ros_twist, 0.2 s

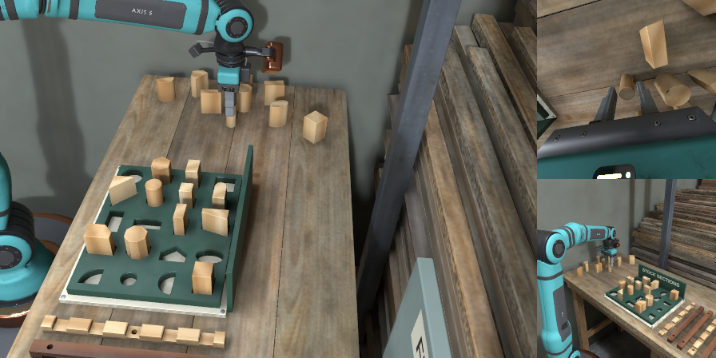R 599 218 57, 0 0 -100, 2 100 0, 35. Camera 695 -863 791, 0 75 -67, 100 3 4

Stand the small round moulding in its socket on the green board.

twist: {linear: {x: 0.000, y: 0.000, z: -0.016}, angular: {x: 0.00, y: 0.00, z: 0.00}}
gripper: {position: 0.035}
